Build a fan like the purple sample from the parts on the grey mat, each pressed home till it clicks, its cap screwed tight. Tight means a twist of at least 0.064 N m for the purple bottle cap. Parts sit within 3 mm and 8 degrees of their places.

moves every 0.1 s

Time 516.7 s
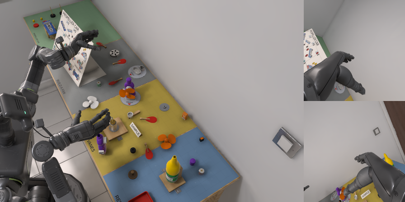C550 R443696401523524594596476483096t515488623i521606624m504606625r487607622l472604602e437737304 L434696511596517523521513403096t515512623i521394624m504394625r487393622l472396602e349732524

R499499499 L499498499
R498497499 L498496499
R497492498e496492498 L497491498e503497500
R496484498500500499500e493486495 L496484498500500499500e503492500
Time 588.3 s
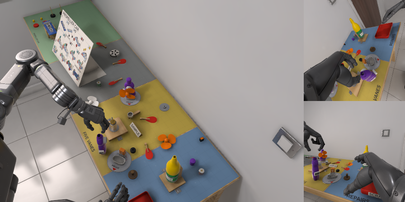C550 R458757346505557582573442535096t515488623i521606624m504606625r487607622l472604602e400743230 L439741412500600500401500513032t515477624i524429625m506430625r490460565l479461559e362698474

Lt500502500i500498500
Li500499500
Ll500501500
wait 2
L500505500
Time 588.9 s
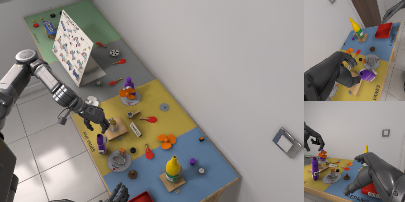C550 R458757346505557582573442535096t515488623i521606624m504606625r487607622l472604602e400743230 L439742412500600500401500513036t515479624i524428626m507428625r490460566l478461560e362698474

L500512500
L500520500
L501523500
L500523500
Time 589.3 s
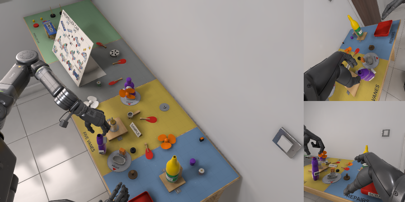C550 R458757346505557582573442535096t515488623i521606624m504606625r487607622l472604602e400743230 L439748413500600500401500513036t515479624i524428626m507428625r490460566l478461560e361699474

L500520500
L500514499
L500510499
hold
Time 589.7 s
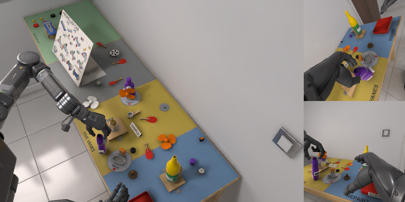C550 R458757346505557582573442535096t515488623i521606624m504606625r487607622l472604602e400743230 L439754413500600500401500513036t515479624i524428626m507428625r490460566l478461560e361701474

hold
hold
Lt500498500i500503500m500502500
Lt500495500i500505500m500505500
Li500505500
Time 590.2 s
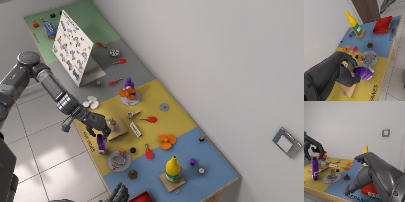C550 R458757346505557582573442535096t515488623i521606624m504606625r487607622l472604602e400743230 L439755413500600500401500513029t515476624i524431626m507431625r490460566l478461560e361701474

Lt500496500i500506500m500505500
Lt500496500i500506500m500505500
Li500506500m500505500
Lt500496500i500506500m500505500
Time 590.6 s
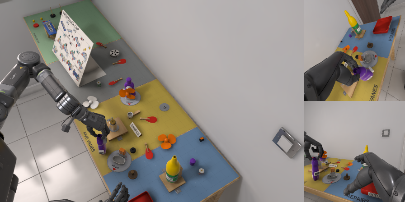C550 R458757346505557582573442535096t515488623i521606624m504606625r487607622l472604602e400743230 L439755413500600500401500513018t515471624i524438626m507437625r490460566l478461560e361701474

Lt500496500i500506500m500505500
Lt500496500i500506500m500505500
Lt500501500i500501499m500505500
Lt500496499i499504499m499501500
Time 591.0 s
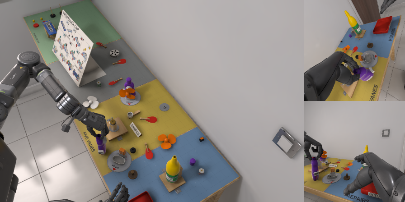C550 R458757346505557582573442535096t515488623i521606624m504606625r487607622l472604602e400743230 L439755413500600500401500513015t515472625i524442626m507442626r490460566l478461560e361701474

Lt501487497i499506498m499503498r500500498l501499498
Lt502481494i498509497m499505497r500500497
Lt501485495i499507497m500505497r500500497l501500497
Lt502485496i498509497m500506497r500500497l501500497
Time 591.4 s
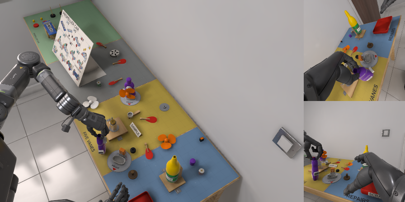C550 R458757346505557582573442535096t515488623i521606624m504606625r487607622l472604602e400743230 L439755413500600500401500513011t515468624i524442626m506442625r490460563l479461557e361701474

L500497500t501486496r500500497
L500493500r500500497l500500498
L500483499r500500497l500500498
L500475499
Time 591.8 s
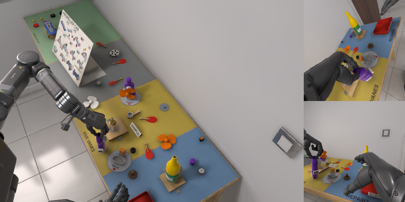C550 R458757346505557582574442535096t515488623i521606624m504606625r487607622l472604602e400743230 L439751413500600500401500513011t514468624i524442626m506442625r491460560l479460554e361700474

L501472499t502486496r500499497l500499498
L501476499
L500486499
Lr499499499l500499499
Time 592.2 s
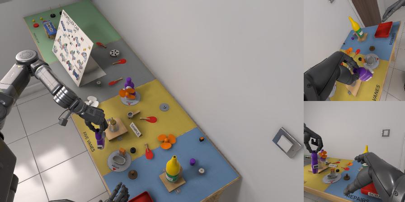C550 R458757346505557582573442535096t515488623i521606624m504606625r487607622l472604602e400743230 L439744413500600500401500513011t515469624i524442626m506442625r491459558l479460552e361699474

L500499500
hold
Lr500499499l500499499
L500499499
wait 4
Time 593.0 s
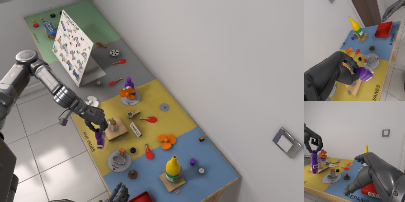C550 R458757346505557582573442535096t515488623i521606624m504606625r487607622l472604602e400743230 L439744413500600500401500513011t515469624i524442626m506442625r490458556l478458551e361699474

L501499499e500497501
hold
hold
hold
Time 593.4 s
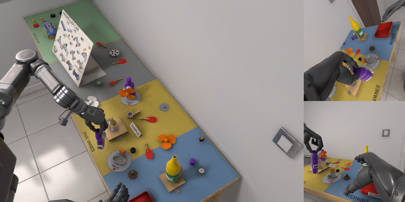C550 R458757346505557582573442535096t515488623i521606624m504606625r487607622l472604602e400743230 L440744413500600500401500513011t515469624i524442626m506442625r490458556l478458551e362698474

L502489498501505500500
L504480496501512500500
L508472494500521500500
L509472492500527501500
